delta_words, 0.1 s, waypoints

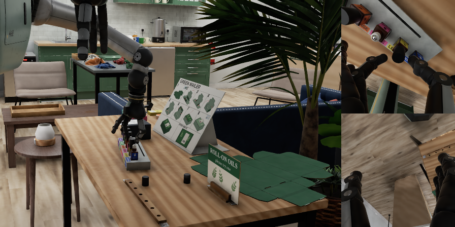R -162 68 854, 0 100 0, -5 0 100, 126, tips 0 -75 145, 23 74 147, 0 74 147, -23 74 147. L -132 459 1570, -8 99 7, 73 11 -68, 35, tips 0 27 145, 23 -87 141, 0 -26 147, -23 -86 141. Base. Camera 566, 1 22 97, 100 -3 0

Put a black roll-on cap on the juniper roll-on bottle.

R near 1 tipaway 0t500500500i500500500m500500500r500500500 L right 10 up 20 near 20 ccw 8 open 15t500508500i500488491m500494500r500487491 B500501500
